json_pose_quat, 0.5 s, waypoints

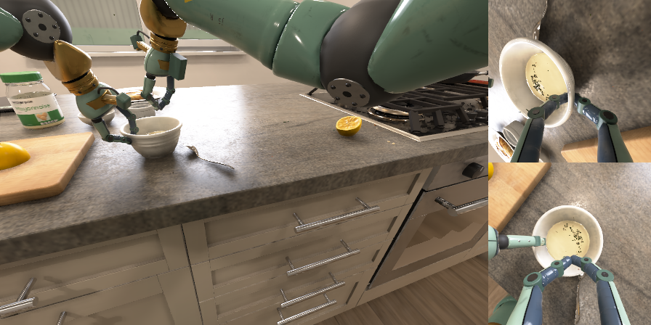R 510 7 95, 28 27 -92, 69 -72 0, 0, tips 0 -3 94, 0 5 97. L 491 62 50, 29 -28 -91, -65 65 -41, 0, tips 0 6 96, 0 -4 96. Camera 120 -27 192, 82 -26 -51, -31 -95 0
{"right": {"position": [0.510, 0.007, 0.095], "rotation": [0.073, -0.909, -0.366, -0.186], "gripper": 0.000, "thumb": [0.000, -0.003, 0.094], "index": [0.000, 0.005, 0.097]}, "left": {"position": [0.491, 0.062, 0.050], "rotation": [0.082, -0.375, 0.903, -0.192], "gripper": 0.000, "thumb": [0.000, 0.006, 0.096], "index": [0.000, -0.004, 0.096]}}

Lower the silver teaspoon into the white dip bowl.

{"right": {"position": [0.476, -0.042, 0.076], "rotation": [0.048, -0.942, -0.299, -0.145], "gripper": 0.023, "thumb": [0.000, -0.017, 0.096], "index": [0.000, 0.017, 0.097]}, "left": {"rotation": [0.078, -0.377, 0.903, -0.192], "thumb": [0.000, -0.009, 0.087], "index": [0.000, 0.019, 0.080]}}
